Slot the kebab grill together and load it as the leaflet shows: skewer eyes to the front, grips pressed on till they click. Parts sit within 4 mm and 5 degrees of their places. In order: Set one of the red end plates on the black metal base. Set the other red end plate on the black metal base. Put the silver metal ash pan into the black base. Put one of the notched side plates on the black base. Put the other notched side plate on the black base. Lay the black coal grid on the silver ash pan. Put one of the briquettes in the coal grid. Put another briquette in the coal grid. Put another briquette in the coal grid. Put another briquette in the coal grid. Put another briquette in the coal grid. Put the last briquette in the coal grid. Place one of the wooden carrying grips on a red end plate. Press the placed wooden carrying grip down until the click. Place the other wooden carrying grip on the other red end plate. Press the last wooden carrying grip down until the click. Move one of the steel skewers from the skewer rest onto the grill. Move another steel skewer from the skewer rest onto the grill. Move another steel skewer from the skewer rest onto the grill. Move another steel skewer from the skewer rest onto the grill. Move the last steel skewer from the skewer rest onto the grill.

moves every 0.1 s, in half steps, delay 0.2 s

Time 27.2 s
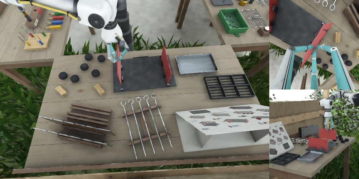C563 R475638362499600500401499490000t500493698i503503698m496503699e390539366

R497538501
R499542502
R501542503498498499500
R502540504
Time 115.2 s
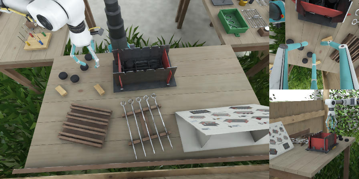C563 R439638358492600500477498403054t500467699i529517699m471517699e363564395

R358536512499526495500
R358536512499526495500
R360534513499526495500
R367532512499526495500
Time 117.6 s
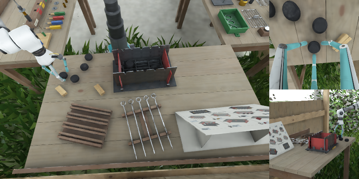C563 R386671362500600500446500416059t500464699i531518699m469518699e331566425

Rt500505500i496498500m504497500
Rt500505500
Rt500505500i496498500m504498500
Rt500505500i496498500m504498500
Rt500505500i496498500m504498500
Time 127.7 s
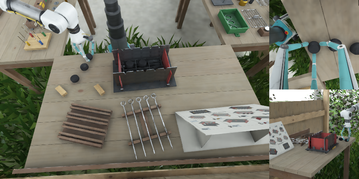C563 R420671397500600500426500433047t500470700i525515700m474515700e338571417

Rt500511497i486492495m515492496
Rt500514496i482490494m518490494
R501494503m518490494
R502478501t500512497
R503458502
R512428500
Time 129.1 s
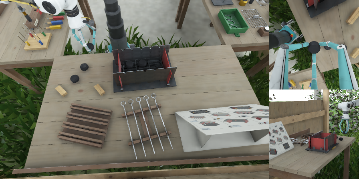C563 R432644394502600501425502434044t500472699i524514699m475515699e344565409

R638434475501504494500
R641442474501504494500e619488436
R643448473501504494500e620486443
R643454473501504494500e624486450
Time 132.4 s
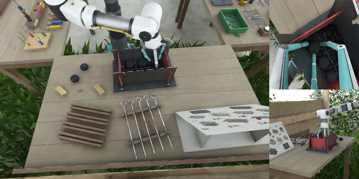C563 R526659376515599504420515442048t500469699i525515700m472516700e427580388

R501456503t500498500
R497430501
R491410499
R476400497
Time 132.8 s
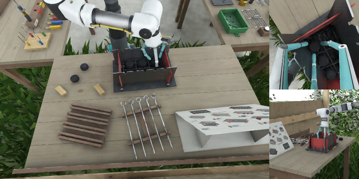C563 R526655376515599504420515442054t500467699i529517699m471517700e427578387

R458402496501500503500
R430414493501498503500
R403430487500498504500t500499500
R379450485499496506500
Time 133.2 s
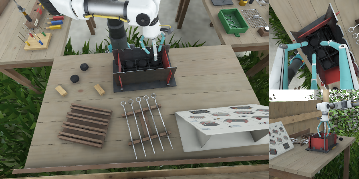C563 R521641375515599504420515442054t500467699i529517699m471517700e423572385

R365468481499496506500
R358486481499496506500
R356498480499496506500
R356508480499496506500
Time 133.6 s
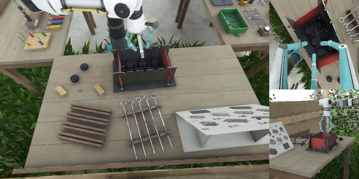C563 R503633372513599503421512440055t500466699i529517699m471517700e408567384

R355516482500496507500
R355522482500496507500
R355526482500496507500
R356528480499496506500
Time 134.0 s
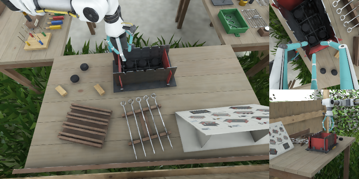C563 R480635368510599503422510439055t500466699i529517699m471517700e389567386

R358530481499496506500
R358532481499496506500
R358532481499496506500e399494554
R358532481498496508500
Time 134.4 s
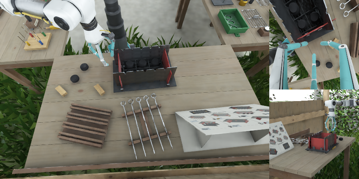C563 R457640365507600502423507437055t500466699i529517699m471517700e370567392

R358532481496496507500
R358532481497496505500
R358532481497496505500
R365528481499496506500
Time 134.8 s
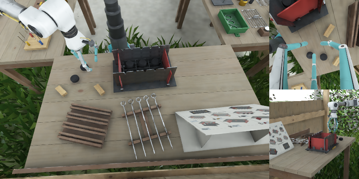C563 R435645361504600501424504435055t500466699i529517699m471517700e355566400

R376526483499496506500
R399522487
R424516490498498503500
R454508496
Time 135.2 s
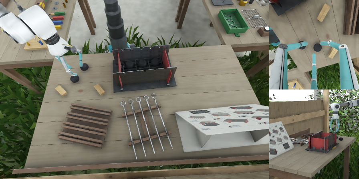C563 R413650358501600501425501433055t500466699i529517699m471517700e343566410

hold
hold
R499498502
hold
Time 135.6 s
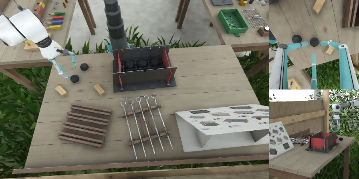C563 R405652356500600500426500433055t500466699i529517699m471517700e339565414

hold
R501518503t500498500i502501500m498502500
R501542503
R501570503m498501500
R499588502
R499586502e512520491
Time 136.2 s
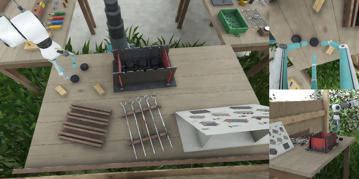C563 R405654356500600500426500433058t500464699i531518699m470518700e339566414

R501572503
R501544503500500500500
hold
hold
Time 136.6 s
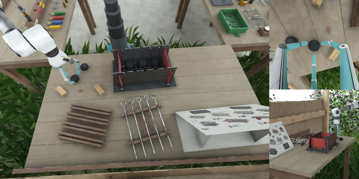C563 R405668356500600500426500433059t500464699i531518699m469518700e341569413

R501500503
hold
hold
Rt500504500i496497500m505497500
hold
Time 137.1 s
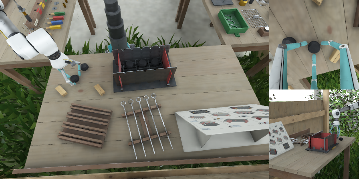C563 R405671356500600500426500433059t500464699i531518699m469518700e342570412

Rt500504500i496498500m505497500
Rt500504500i496498500m505497500
Rt500504500i496498500m505497500
Rt500499500i499500500m501499500
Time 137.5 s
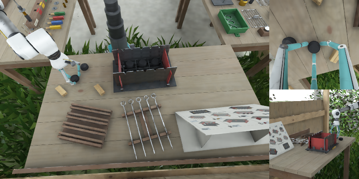C563 R405671356500600500426500433049t500469699i527515699m474515700e342570412

Rt500504499i493496498m507496498
Rt500510498i486492496m514492496
Rt500515497i482490495m518490494
hold
R502488504t500513497i483490495
R502472504
R506446501500498500500
R512420503
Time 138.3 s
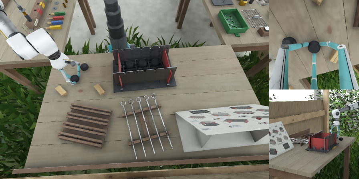C563 R405671356500600500426500433044t500471699i525514699m476514699e342570412

R531400502498494499500
R551392504498488499500
R576392505498482499500
R597400504498478499500
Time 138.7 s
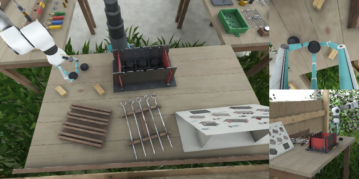C563 R406661356500600500427500432044t500471699i525514699m476514699e341567413

R615414505497474498500
R627426505497472498500
R633438506497472498500e571490442
R638446507497470498500
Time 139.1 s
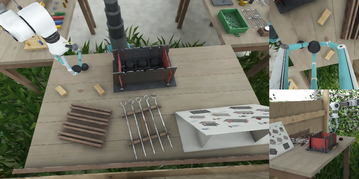C563 R420645356501600499434500425044t500471699i525514699m476514699e346565408

R640454506496470495500
R642462507496468495500
R643466505496468495500
R645472506496468495500
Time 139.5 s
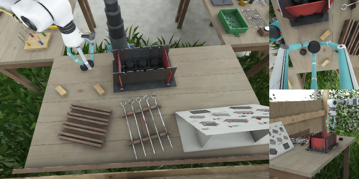C563 R441637357503600497447499415044t500471699i525514699m476514699e359564398

R645476506496468495500
R647480507497468494500
R647482507497468494500
R647486507497468494500
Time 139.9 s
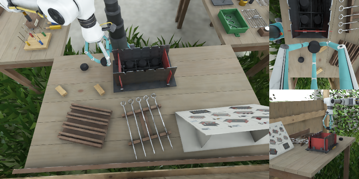C563 R463632357506600496462499407044t500471699i525514699m476514699e375564390

R646492505497468494500
R646498505497468494500
R646508505497468494500
R645518506497468494500
